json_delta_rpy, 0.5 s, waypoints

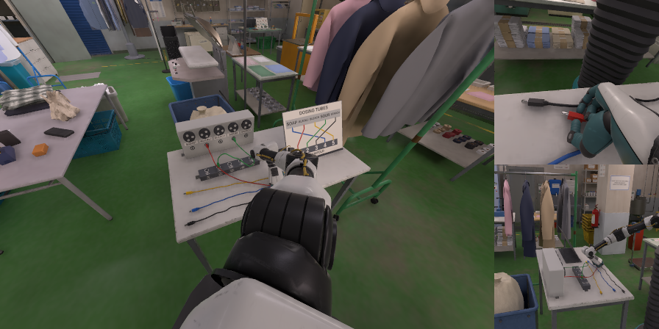R 45 -643 818, -42 -17 -89, -28 96 -6, 3, tips 18 35 105, 18 63 106, 6 44 72, -10 41 64, -22 40 58. Base. Head -67 45. Camera 25 -80 1514, 27 -65 -71, -92 -39 1

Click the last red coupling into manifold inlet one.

{"arm": {"position": {"x": 0.5, "y": -2.1, "z": 39.3}, "rotation": {"roll": -0.4, "pitch": -0.1, "yaw": 0.0}, "grip": 0.00, "thumb": {"thumb_x": 0.0, "thumb_y": 3.6, "thumb_z": -1.2}, "index": {"index_x": 0.6, "index_y": -6.0, "index_z": -1.1}, "middle": {"middle_x": 0.0, "middle_y": -0.2, "middle_z": -3.1}, "ring": {"ring_x": 0.0, "ring_y": 0.6, "ring_z": -2.7}, "little": {"little_x": 0.4, "little_y": 0.0, "little_z": -2.3}}, "base": {"forward": 0.0, "left": 0.1, "turn_left": 0.0}}
